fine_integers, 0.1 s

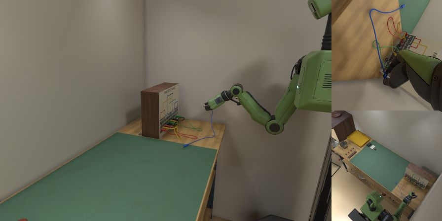R 565 -230 130, 62 -64 -45, 54 77 -35, 0, tips 11 36 124, 16 58 125, 6 44 66, -10 42 58. Base. Camera 313 1026 478, 39 -88 -28, -92 -40 1
56477,-22980,13018,4199,20853,-7449,0,1105,3618,12383,1625,5755,12509,649,4381,6612,-976,4243,5795,0,0,0

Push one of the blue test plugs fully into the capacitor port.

57675,-23014,12609,3350,20801,-7839,0,1275,4284,12209,1699,5195,12327,665,4431,6560,-975,4241,5804,-1,0,6
